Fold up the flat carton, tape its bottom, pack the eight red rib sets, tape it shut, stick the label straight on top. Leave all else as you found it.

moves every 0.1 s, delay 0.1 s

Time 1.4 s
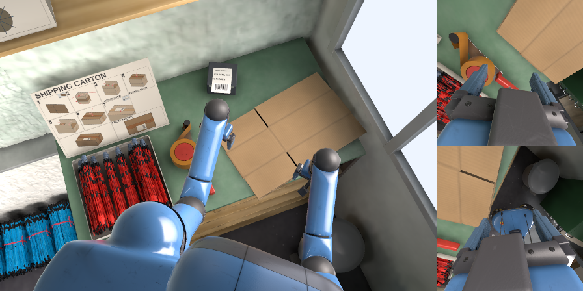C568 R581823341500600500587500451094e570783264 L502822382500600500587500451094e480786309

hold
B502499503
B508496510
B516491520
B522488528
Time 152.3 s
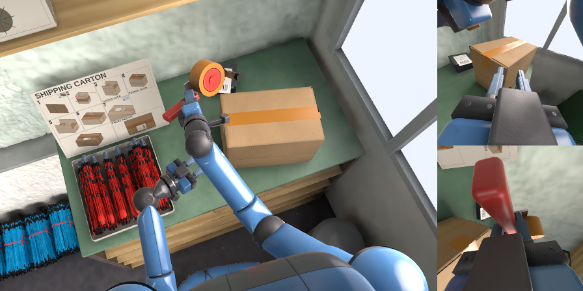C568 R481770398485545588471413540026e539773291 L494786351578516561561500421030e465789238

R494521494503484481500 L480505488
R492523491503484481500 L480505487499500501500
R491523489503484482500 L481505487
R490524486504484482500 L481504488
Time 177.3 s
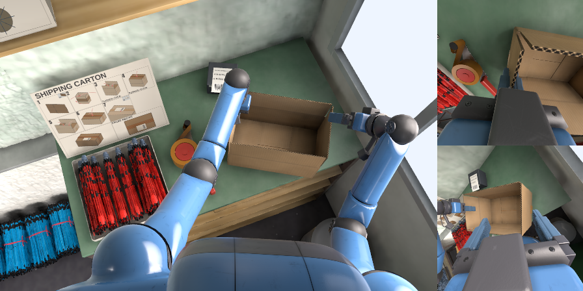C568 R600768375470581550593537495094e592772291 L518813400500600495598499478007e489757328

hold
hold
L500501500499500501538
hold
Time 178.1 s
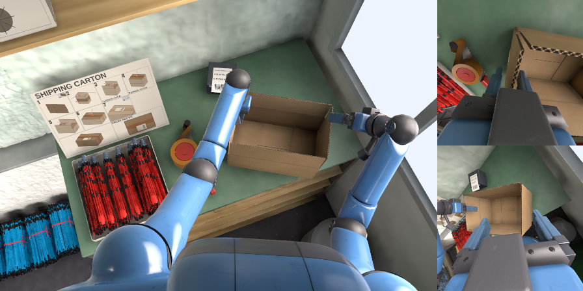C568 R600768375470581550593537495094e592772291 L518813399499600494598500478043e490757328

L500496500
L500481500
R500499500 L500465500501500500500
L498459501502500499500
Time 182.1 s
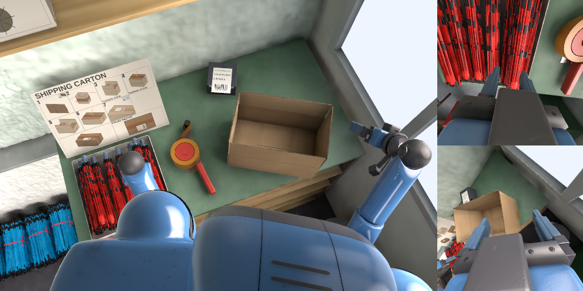C568 R620770366487578562592533479094e597779280 L439825347495600504597504525045e477789274

B526492450
B519494462
B511496476
hold
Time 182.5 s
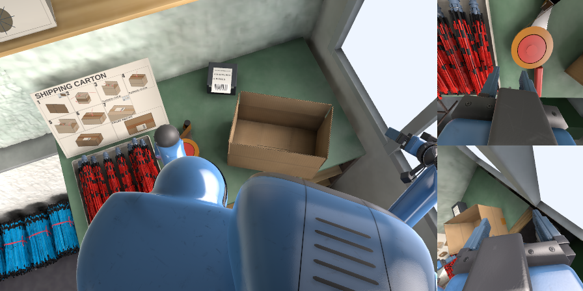C568 R643770360494578563588533467094e609779277 L461825365495600505599505512045e490789290

hold
hold
hold
hold
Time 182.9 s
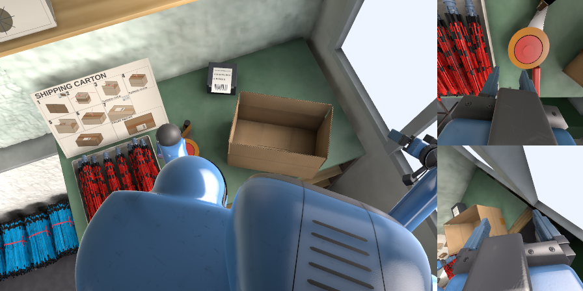C568 R644769358496577563588533466094e610779276 L462825366495600505599504511045e491789291

hold
hold
hold
hold
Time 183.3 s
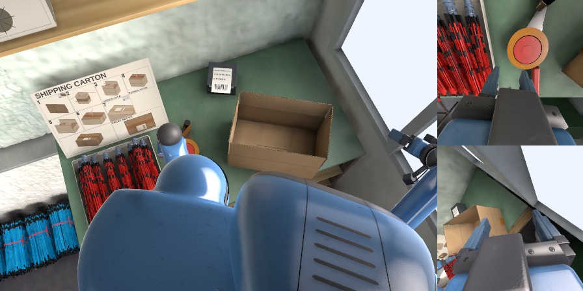C568 R645770359496577563588533466094e610779276 L463825366495600505599504511045e491789291

R499498499 L499499500
R500494500e500494500 L500494500e500494500
R501486501e500486500 L501486500e500486500
R501479500e501480501 L500479500e500481500
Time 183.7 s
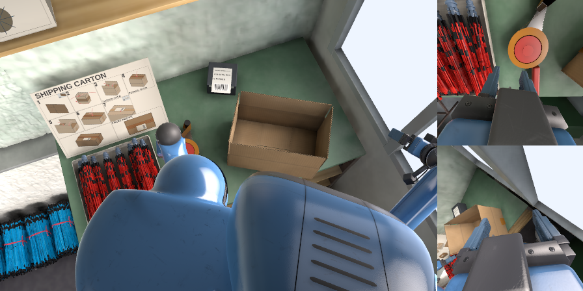C568 R644768359496577563588533466094e610778276 L463823366495600505599504511045e491788291

R500475499e502478502 L500474499e499480501
R499475499e501478502 L500475500e500480501
R499479500e500480500 L500480500e500480500
R500480500e500480500 L500481500e500480500
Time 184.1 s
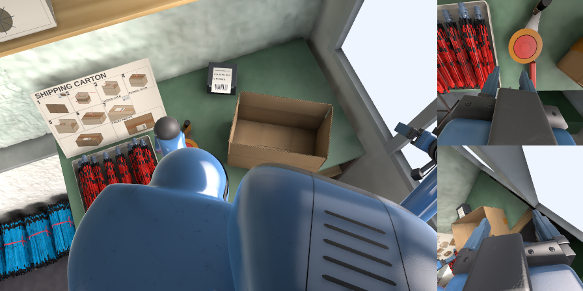C568 R644757358496577563588533466094e611768277 L463812366495600505599504511045e491779291

R500480500e500480500 L500480500e500480500
R500480500e500480500 L500480500e500480500
R500480500e500480500 L500480500e500480500
R500484500e498481498 L500483500e500480499
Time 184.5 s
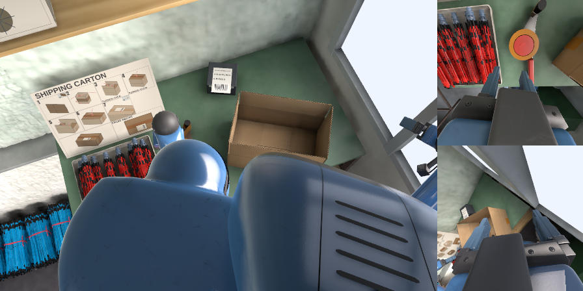C568 R644748359496578563588533466094e611760277 L463804366495600505599504511045e491770291

R500491500e497486496 L499491500e501484498
hold
L500500499
hold
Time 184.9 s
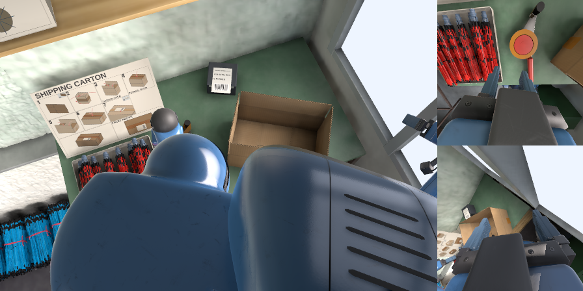C568 R644745359496577563588533466094e610754276 L463800366495600505599504511045e491764291

hold
hold
L482510493501496499503
L464522485503491499500
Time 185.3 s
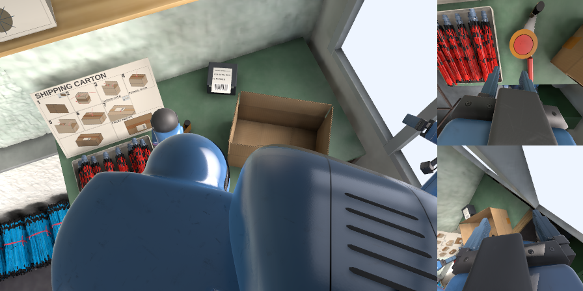C568 R644745359496577563588533466094e610754276 L462801366495600505599504511045e491764291

L459526482503489499500
L459525482503489499500
L460524482504490500500
L465522484503491500500
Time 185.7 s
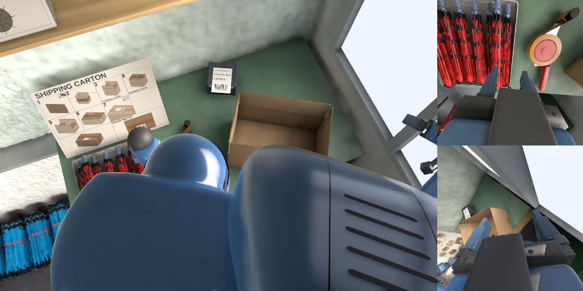C568 R644745359496577563588533466094e610754276 L444812358497600509596500527048e494764290

L480513490
L493503497501498501500
hold
hold
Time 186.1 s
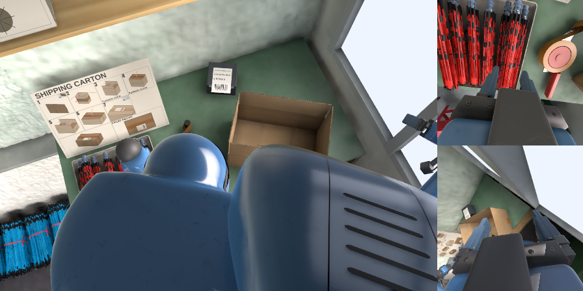C568 R644745359496577563588533466094e610754276 L436817355497599512594499534048e494764291

hold
L499514502500501500508
L498528504
L497532504500501500500
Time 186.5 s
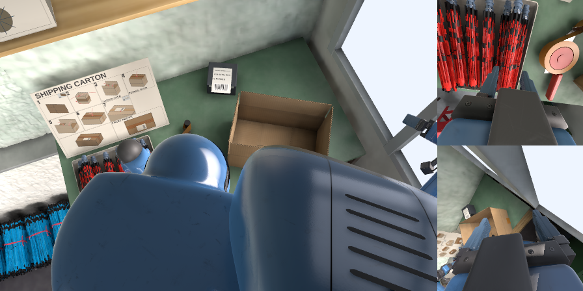C568 R644745359496577563588533466094e610754276 L436821356497599512594499533048e494764291

L498531504
L499529502
L500526500
L500524499
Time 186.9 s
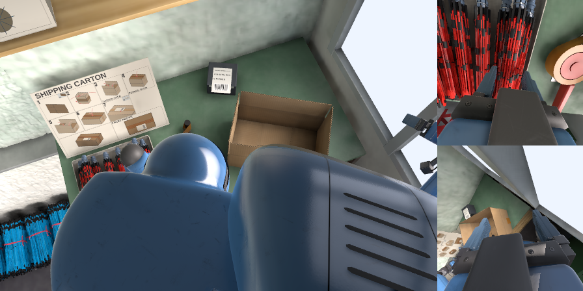C568 R644745359496577563588533466094e610754276 L435835357497599512595499532056e492764293

L500522500
L500513500
hold
hold
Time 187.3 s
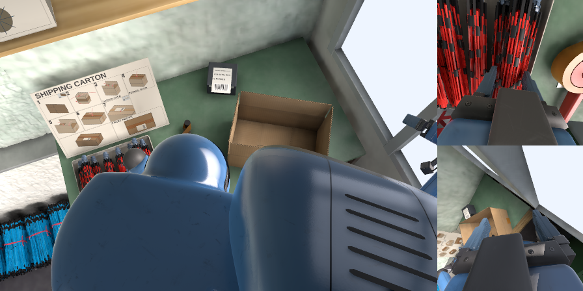C568 R644745359496577563588533466094e610754276 L435842357496599512595500532056e491764294

L501502499500500500460
L501502500500500500460
L500502500500500500460
hold
hold
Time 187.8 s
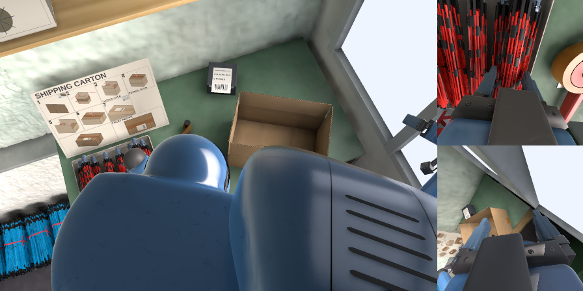C568 R644745358496577563588533466094e610754276 L435842357496599512595500532056e491764294

hold
hold
L501502499500500500460
L501502499500500500490
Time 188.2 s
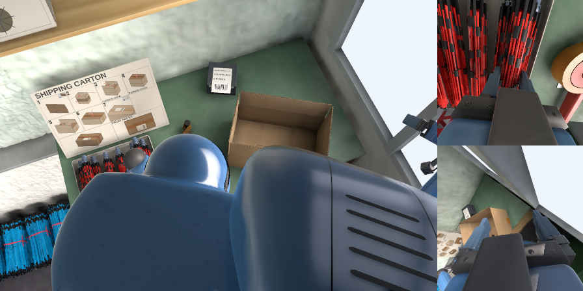C568 R644745359496577563588533466094e610754276 L435842357496599512595500532041e491764294

L501502499499500499490
L501502499499500499490
L500502499500500500500
hold
hold
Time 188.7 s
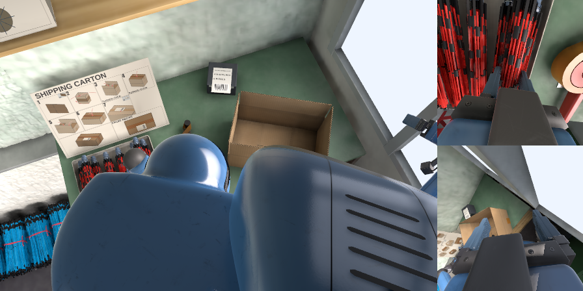C568 R644745359496577563588533466094e610754276 L435842357496599512595500532041e491764294

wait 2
L501487499
L501472499
L500466500
L502465501500502500500
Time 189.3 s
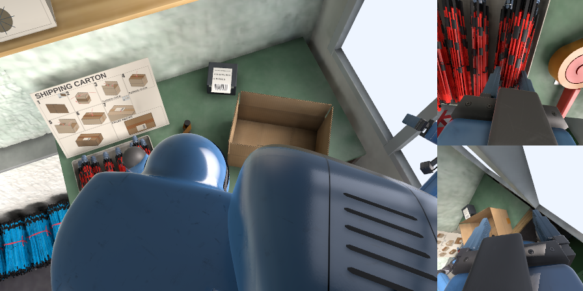C568 R644745359496577563588533466094e610754276 L435836357496599512595500532041e492764293

L512466508501510500500
L524468517502518501500
L532469522502524502500
L537468522503528502500
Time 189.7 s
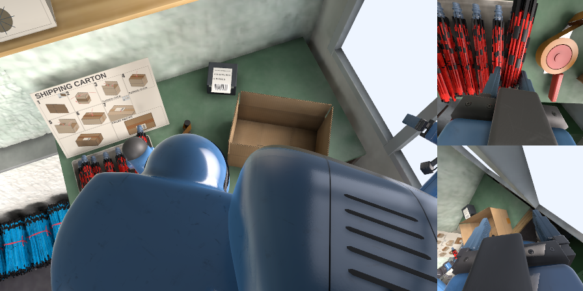C568 R644745359496577563588533466094e610754276 L441821361497599514598501518041e494764291

L539467521503529501500
L540467519503529502500
L540468518503530503500
L541470517503530503500
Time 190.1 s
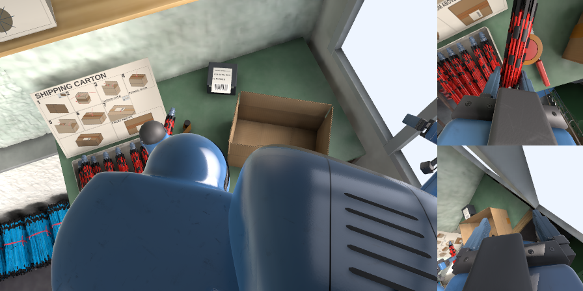C568 R644745359496577563588533466094e610754276 L458807370500598519597505475041e493764288

L543472518503529502500
L546474519503529503500
L549477520503529503500
L552480521503529503500
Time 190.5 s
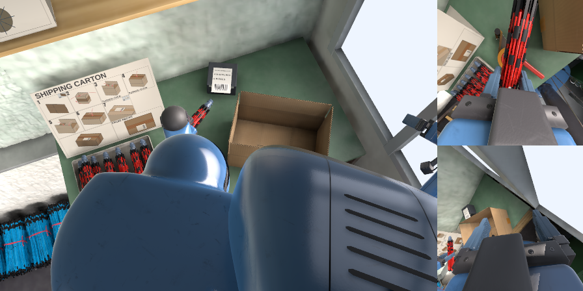C568 R644745359496577563588533466094e610754276 L475795376503598522579511440041e491764291

L554484521503528503500
L556488520503526503500
L558491518503524502500
L559494516503522502500
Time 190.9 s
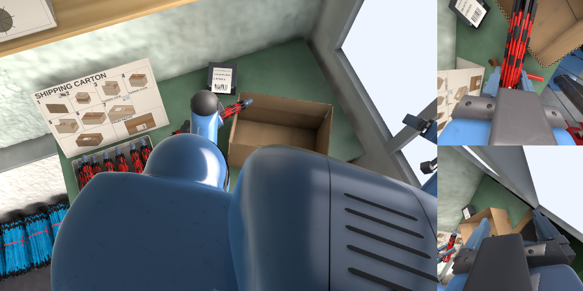C568 R644745359496577563588533466094e610754276 L501787386508597524541519411041e490764300

L560497513502521502500
L560499510502520501500
L559501506502520501500
L557503502501519501500
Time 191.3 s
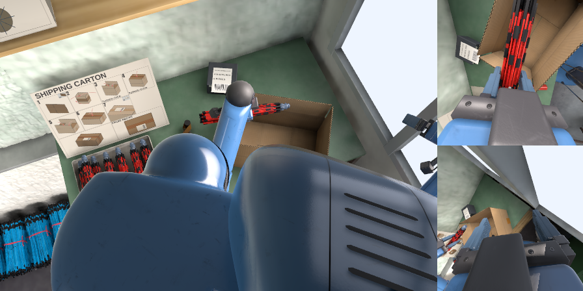C568 R644745359496577563588533466094e610754276 L528785391512596524510523403041e495763309

L551504499501517501500
L544506499501514501500
L540511503500508500500
L536514506
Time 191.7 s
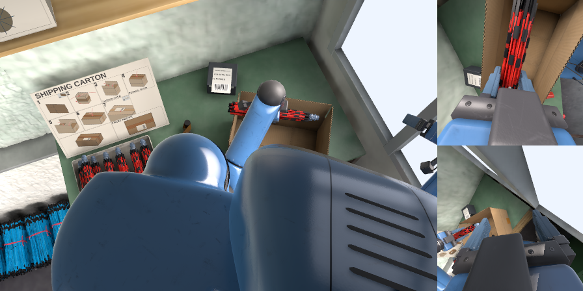C568 R644745359496577563588533466094e610754276 L548787391515596522486524404041e502761315

L522509505
L507503502
hold
L499500500
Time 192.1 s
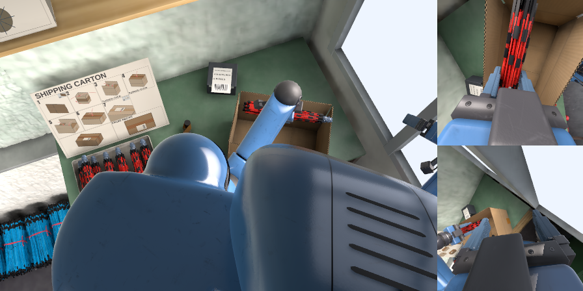C568 R644745359496577563588533466094e610754276 L561792392516596521482524405041e506759319

L499501500
L496510500499500500500
L494522500497500501500
L494529500495500501500
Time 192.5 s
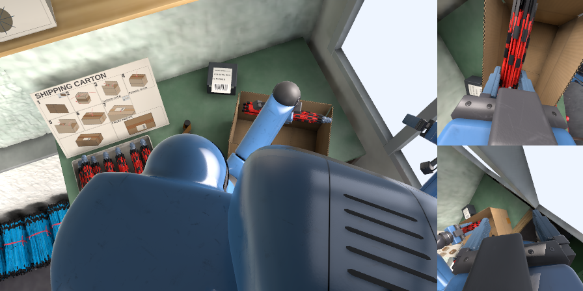C568 R644745359496577563588533466094e610754276 L560794392517597520482523404041e506760318

L494532500495500501500
L496539499494500501500
L499545499493500501500
L501546503495500501500
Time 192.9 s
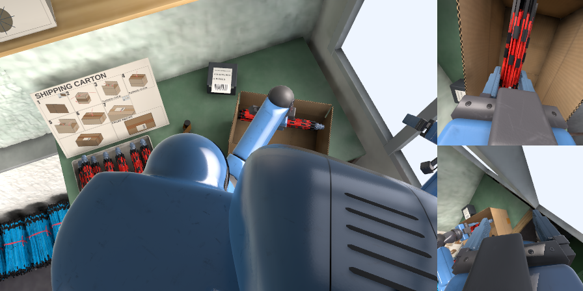C568 R644745359496577563588533466094e610754276 L558809392515598512482514403041e505760319

L501547506496500501500
L501547507497500501500
L501545508498500500500
L501537507
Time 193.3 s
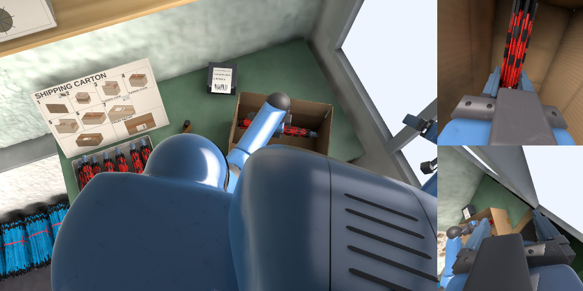C568 R644745359496577563588533466094e610754276 L558831394513599504481507402041e509757326

L500529505
L500525504
L501521503501500500500
L501511502
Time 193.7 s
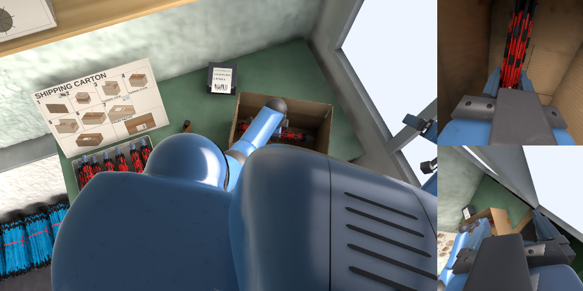C568 R644745359496577563588533466094e610754276 L558846397513599503481506402041e513752334

L500503501501500500500
hold
L500499499
L500499499500500500510
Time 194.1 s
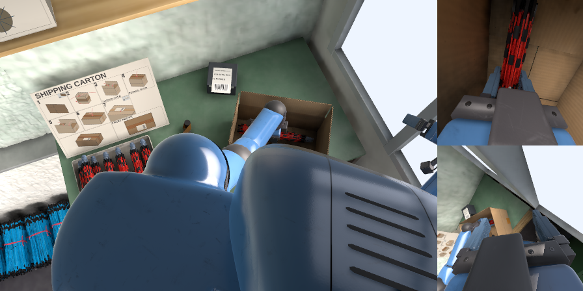C568 R644745359496577563588533466094e610754276 L559849398513599504481507402041e515751336

L500499499500500500506
hold
L500500500
L499497500
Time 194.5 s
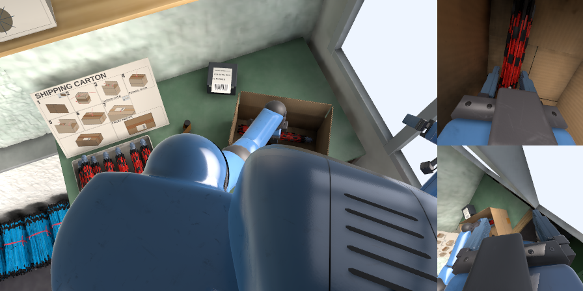C568 R644745359496577563588533466094e610754276 L559849397514599505481507402051e514751336

L499482497
L499466494499500500500
L499457492
L499451491501500500500
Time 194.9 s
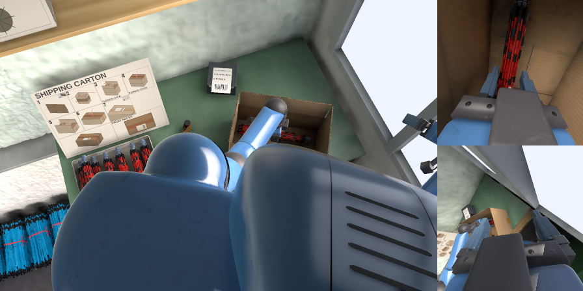C568 R644745359496577563588533466094e610754276 L559841396513599504481507402047e511754330

L499448491503500500500
L499447493504500500500
L499446495505500499500
L498446498507500499500
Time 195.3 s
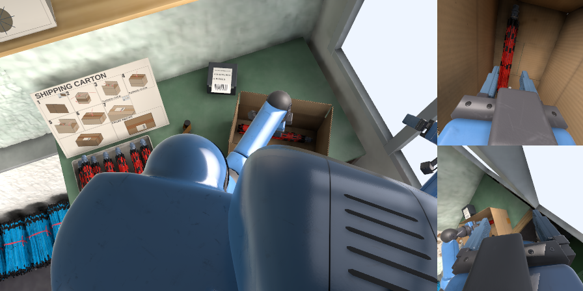C568 R644745359496577563588533466094e610754276 L558818393514599508482511402047e506759321

L488452500506498499500
L467462500502495499500
L450471499500492499500
L443477498499491499500
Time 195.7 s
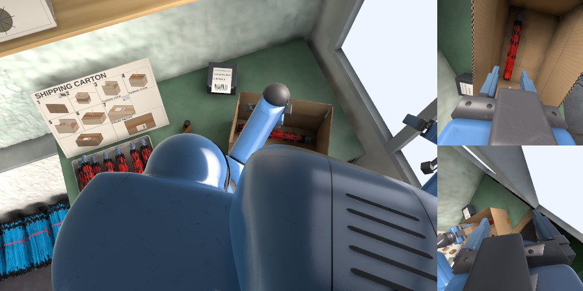C568 R644745359496577563588533466094e610754276 L551797392515597517485519403047e502761316

L440482497498490500500
L440487495498488500500
L440492494498487501500
L439496492498486501500
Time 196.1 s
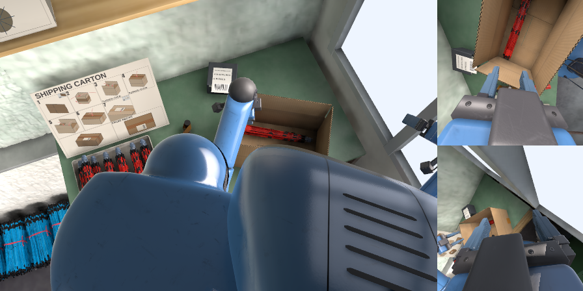C568 R644745359496577563588533466094e610754276 L525789391514597517501517401047e494763311

L439500490498484501500
L438504488497483501500
L439507487497482500500
L440509485497480500500
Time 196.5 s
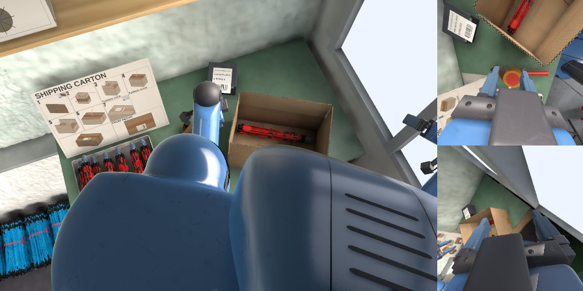C568 R644745359496577563588533466094e610754276 L498789387510598517524514404047e490764304

L441511484497479500500
L442514482497479500500
L443516481497478500500
L443517479497477500500
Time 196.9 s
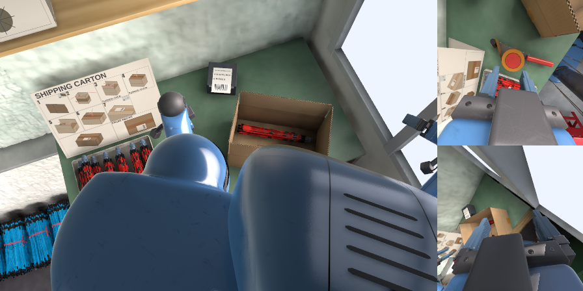C568 R644745359496577563588533466094e610754276 L472794380507599515552509415047e488764300

L444519478498476499500
L445520478498475499500
L445519477498474499500
L445519477499473499500
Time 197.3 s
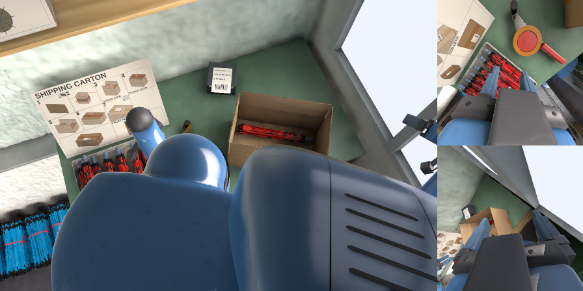C568 R644745359496577563588533466094e610754276 L448802371504599513579505439047e487764299

L445518476499473499500
L444517475499473499500
L444515474499473500500
L445513473500474500500
